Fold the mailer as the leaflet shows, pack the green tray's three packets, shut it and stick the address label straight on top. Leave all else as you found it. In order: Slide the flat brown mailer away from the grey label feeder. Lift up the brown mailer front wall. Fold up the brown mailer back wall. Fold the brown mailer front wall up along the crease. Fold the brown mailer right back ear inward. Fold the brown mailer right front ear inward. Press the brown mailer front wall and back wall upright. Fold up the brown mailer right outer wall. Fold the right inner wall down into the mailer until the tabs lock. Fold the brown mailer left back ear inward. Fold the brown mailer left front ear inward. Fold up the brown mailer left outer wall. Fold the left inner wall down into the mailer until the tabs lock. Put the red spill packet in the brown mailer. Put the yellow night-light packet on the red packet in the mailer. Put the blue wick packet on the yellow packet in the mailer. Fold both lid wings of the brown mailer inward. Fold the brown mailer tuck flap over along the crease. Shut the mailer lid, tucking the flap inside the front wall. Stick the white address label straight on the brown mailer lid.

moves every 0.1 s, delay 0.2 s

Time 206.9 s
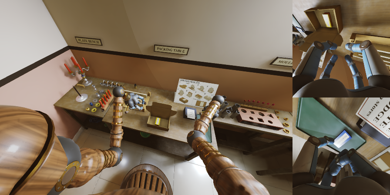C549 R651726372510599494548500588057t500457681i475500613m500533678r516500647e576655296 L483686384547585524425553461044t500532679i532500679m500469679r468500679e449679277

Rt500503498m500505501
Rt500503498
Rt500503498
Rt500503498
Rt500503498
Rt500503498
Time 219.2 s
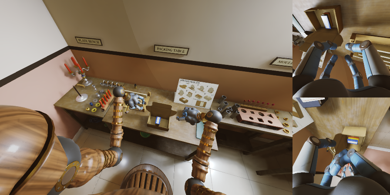C549 R579691361458578547416486447058t500464676i475500613m500542679r516500647e566680245 L484686384547585524425553461044t500532679i532500679m500469679r468500679e449679277

R507494502503491502500
R502497500
hold
hold
R500499499500500500500
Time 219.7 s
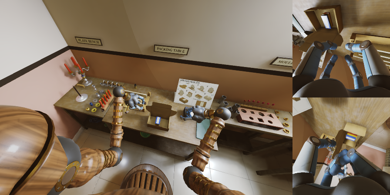C549 R583688362446573542427486433058t500464676i475500613m500542679r516500647e566678253 L484686384547585524425553461044t500532679i532500679m500469679r468500679e449679277

hold
hold
L499500500
hold
hold
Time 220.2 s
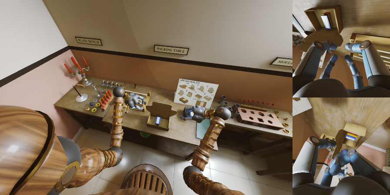C549 R583688362446573542427486433058t500464676i475500613m500542679r516500647e566678254 L484686384547585524425553461044t500532679i532500679m500469679r468500679e449679277

hold
Rt500510500i504500512m500492501r494500509
Ri505500514r489500512
Rt500507500i505500514m500491500r488500512
Ri506500513m500493499r487500511
Ri507500513r486500511
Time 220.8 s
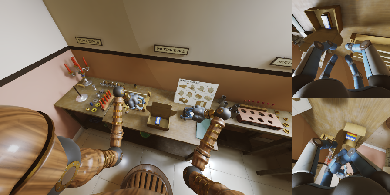C549 R583688362446573542427486433043t500473676i478500622m500536680r508500657e566678254 L483687384547585524425553461044t500532679i532500679m500469679r468500679e449679277

Ri508500513r486500510
Rt500499501i508500513r485500510
Rt500498502i509500513r486500508
Rt500496502i510500512r487500505
Ri511500512r488500504
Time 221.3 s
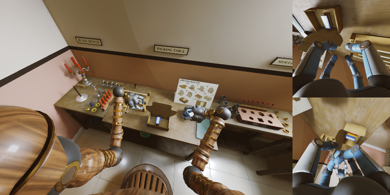C549 R583688362446573542427486433037t500473677i488500642m500530679r487500673e566678254 L483687384547585524425553461044t500532679i532500679m500469679r468500679e449679277

Ri511500511r490500503
Ri512500511r493500502
Ri513500510
Ri513500510
R499499499i514500509
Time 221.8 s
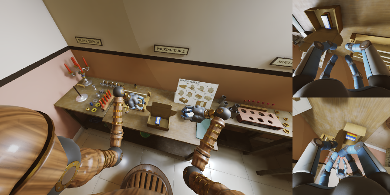C549 R583688362446573542427486433041t500470679i505500660m500530679r471500679e566678254 L483687384547585524425553461044t500532679i532500679m500469679r468500679e449679277

Ri511500507
Ri508500506
Ri505500505
Ri505500504
Ri505500504
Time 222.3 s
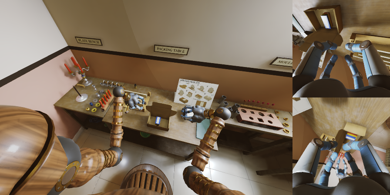C549 R583688362446573542427486433041t500470679i523500673m500530679r470500679e566678254 L483687384547585524425553461044t500532679i532500679m500469679r468500679e449679277

Ri505500504 B496501500
B484503499
B471506499
R497496494 B466507499
B473505499
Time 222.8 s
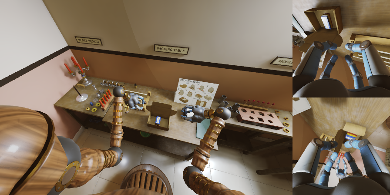C549 R582689361446573542427485433041t500470679i530500679m500530679r470500679e565678249 L483687383547585524424552461044t500532679i532500679m500469679r468500679e447679273

B487502499
hold
hold
hold
hold
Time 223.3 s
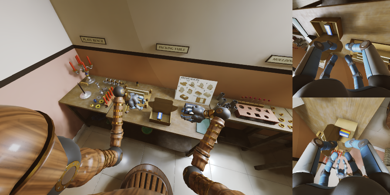C548 R583688364447573543427486433041t500470679i530500679m500530679r470500679e567678256 L484686386547585524425553461044t500532679i532500679m500469679r468500679e450679279

hold
hold
hold
hold
hold
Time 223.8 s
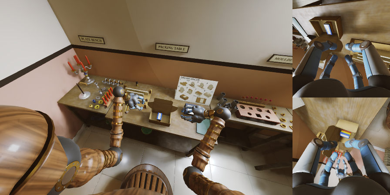C548 R583688362447573543427486433041t500470679i530500679m500530679r470500679e567679254 L483686385547585524425553461044t500532679i532500679m500469679r468500679e450679278

R503503517497496503500t500498500i502500500m500502500r498500500 L509502514496501500500
R506505533493492505500 L518503527492502499500
R507506541492491506500t500499500 L521505533491502499500
R506506538493492505500e520476550 L519505531491502500500
R505504533493493505500e529476540 L518503527492502500500
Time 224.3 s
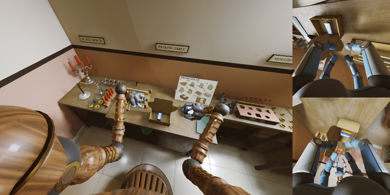C548 R584690372439572533434477429044t500468679i531500679m500532679r469500679e568671273 L489688393548586516424551458044t500532679i532500679m500469679r468500679e453675291

R506503531493493504500e532472539 L518502525492501500500
R505504531494493504500e533469538 L517504523492501500500
R499508525494495504500e527473529 L515509517493501500500
R492512516493498503500e519481519 L513513508494500501500
R487512507494499501500e512490509 L510514501495500501500
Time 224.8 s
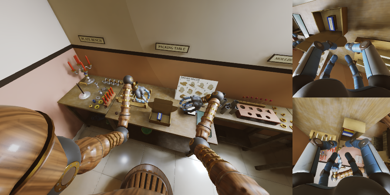C549 R585693390428569513449460424044t500468679i532500679m500532679r468500679e583657293 L498691407549587500423543453044t500532679i532500679m500469679r468500679e458665310

R486510501496500500500e507496503 L508513497496500501500
R486510499496501501500e503497503 L507513496496500501500
R487511499495501501500 L507514497496500501500
R487511500495501501500 L507514498496499501500
R487510500496500501500 L507513498496499502500
